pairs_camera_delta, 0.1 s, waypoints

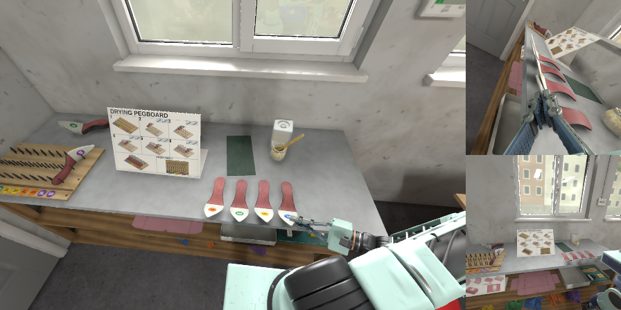R 238 254 729, -85 -16 50, 9 -98 -16, 3. Base. Head 6 49. Camera 757, 0 -66 -75

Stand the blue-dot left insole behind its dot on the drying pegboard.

position x=+0 y=+0 z=+0 rotation rx=-0.3 ry=+0.2 rz=+0.0 grip=-3 | base forward=+1 left=+0 turn_left=+0.0 | head pan=-0.2 tilt=-0.1
